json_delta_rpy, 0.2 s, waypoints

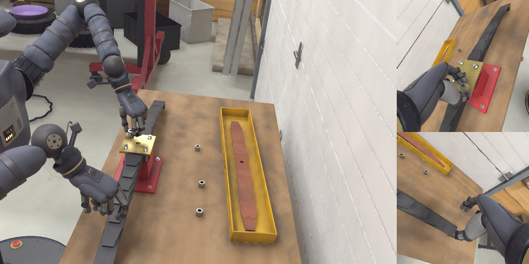R 492 -288 200, 0 0 -100, 100 0 0, 61, tips 15 9 125, 24 85 126, 6 85 126, -10 40 66, -22 39 60. L 451 148 148, 0 1 -100, -79 61 1, 26, tips 15 -26 124, 24 -67 125, 6 -68 125, -10 -40 66, -21 -39 60. Base. Camera 731 -982 892, -4 85 -53, 99 10 8

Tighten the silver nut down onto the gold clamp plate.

{"right": {"position": {"x": 0.3, "y": 0.4, "z": 0.2}, "thumb": {"thumb_x": 0.1, "thumb_y": 0.2, "thumb_z": 0.0}, "index": {"index_x": -0.2, "index_y": -0.5, "index_z": 0.0}, "middle": {"middle_x": 0.0, "middle_y": -0.2, "middle_z": 0.0}, "little": {"little_x": 0.7, "little_y": 0.1, "little_z": -0.6}}, "left": {"position": {"x": 0.1, "y": -0.1, "z": -0.1}, "rotation": {"roll": 0.0, "pitch": 0.0, "yaw": 17.0}, "thumb": {"thumb_x": 0.5, "thumb_y": 0.3, "thumb_z": 0.0}, "index": {"index_x": 0.0, "index_y": 0.1, "index_z": 0.0}, "middle": {"middle_x": 0.0, "middle_y": 0.1, "middle_z": 0.0}, "ring": {"ring_x": -0.1, "ring_y": -0.5, "ring_z": -0.4}, "little": {"little_x": 0.4, "little_y": 0.0, "little_z": 0.0}}}
